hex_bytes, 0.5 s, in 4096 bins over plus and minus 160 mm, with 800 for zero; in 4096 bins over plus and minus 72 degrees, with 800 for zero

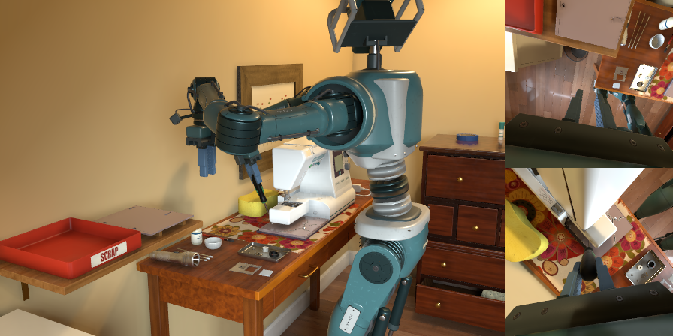R 7 434 1814, 33 94 2, 50 -16 -85, 25. L -120 284 1293, 0 100 0, 51 0 86, 23. Base. Camera 1382, 0 21 98, 100 2 0

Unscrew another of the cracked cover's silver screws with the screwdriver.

7F37EB7FC7F77FB16DFF5800800800800800800C9C800800800
